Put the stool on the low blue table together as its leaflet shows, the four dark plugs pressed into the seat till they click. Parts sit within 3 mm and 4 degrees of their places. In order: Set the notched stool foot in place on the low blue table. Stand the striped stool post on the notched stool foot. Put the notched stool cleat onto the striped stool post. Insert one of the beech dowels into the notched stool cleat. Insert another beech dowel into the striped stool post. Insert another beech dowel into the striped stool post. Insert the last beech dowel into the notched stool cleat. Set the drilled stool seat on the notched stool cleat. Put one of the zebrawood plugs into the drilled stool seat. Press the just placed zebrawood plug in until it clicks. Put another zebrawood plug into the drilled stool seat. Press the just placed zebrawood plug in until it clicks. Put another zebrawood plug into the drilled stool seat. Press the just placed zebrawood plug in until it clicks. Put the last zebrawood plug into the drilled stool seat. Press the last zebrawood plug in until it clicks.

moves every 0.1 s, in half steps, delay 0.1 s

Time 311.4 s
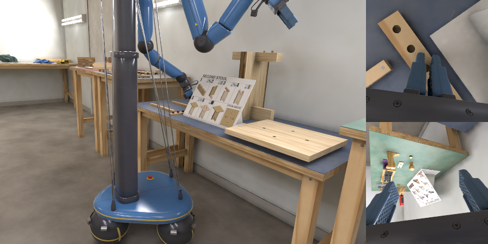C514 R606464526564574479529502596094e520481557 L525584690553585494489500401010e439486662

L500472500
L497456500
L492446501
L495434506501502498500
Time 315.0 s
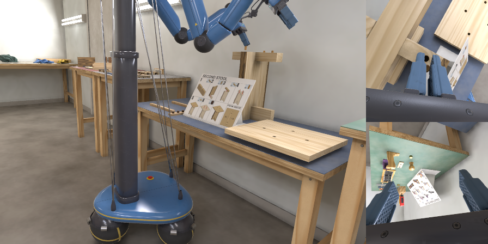C514 R606464526564574479529502596094e520481557 L590480647545585472448500415010e493469663

L508500496499500502500
L509500494
L508500493
L508500493
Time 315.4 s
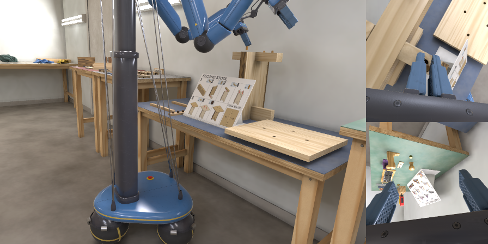C514 R606464526564574479529502596094e520481557 L592480645544585472448499415010e495468662

L509500494
L508504496499500502500
L504508498
L500510500
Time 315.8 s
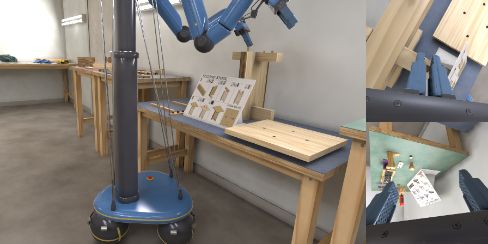C514 R606464526564574479529502596094e520481557 L593481644544585471448498415010e496467662

L499510502
L500510500
L500510500
L498514499
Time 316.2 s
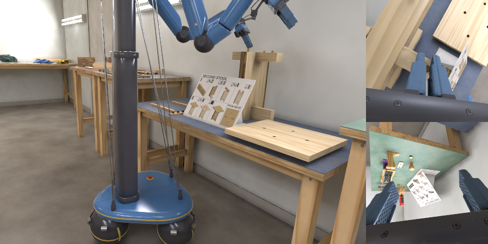C514 R606464526564574479529502596094e520481557 L593483644544585471448498415010e495468662

L500514500
L500512500
L500510500
L500510500
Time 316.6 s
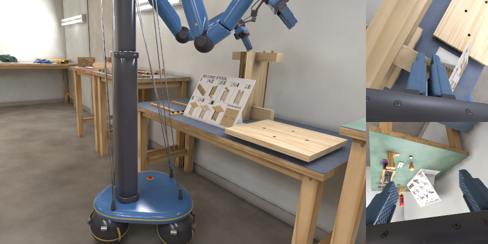C514 R606464526564574479529502596094e520481557 L593486644544585471447498415010e495468662

hold
hold
hold
L500500500500500500514
hold
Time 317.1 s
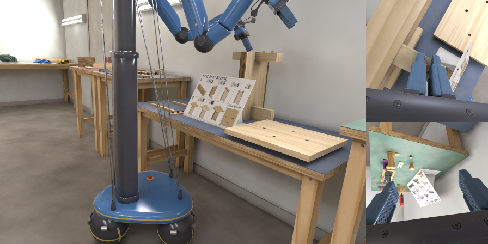C514 R606464526564574479529502596094e520481557 L593487644544585471448498415010e494469662

hold
hold
hold
hold
L496486502
